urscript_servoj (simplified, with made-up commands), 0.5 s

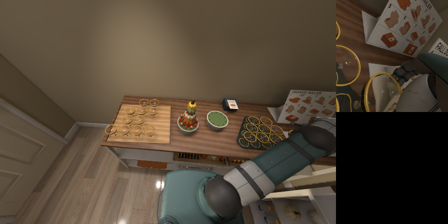R joints 59 63 54 25 -16, 461 -652 177, -13 -12 -98, 70 -72 -1, 75, tips 15 3 124, 21 92 125, 4 93 125. Torso joints 671. Base. Camera 16 180 858, 63 6 -77, 10 -99 0
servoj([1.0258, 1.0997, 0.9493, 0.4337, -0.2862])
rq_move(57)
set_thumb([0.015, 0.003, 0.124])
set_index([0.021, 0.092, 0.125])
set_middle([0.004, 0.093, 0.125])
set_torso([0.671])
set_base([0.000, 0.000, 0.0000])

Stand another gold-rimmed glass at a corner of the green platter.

servoj([1.0262, 1.1745, 0.9334, 0.3715, -0.2871])
rq_move(97)
set_thumb([0.016, 0.024, 0.124])
set_index([0.021, 0.079, 0.126])
set_middle([0.004, 0.086, 0.125])
set_base([0.000, 0.000, -0.0002])
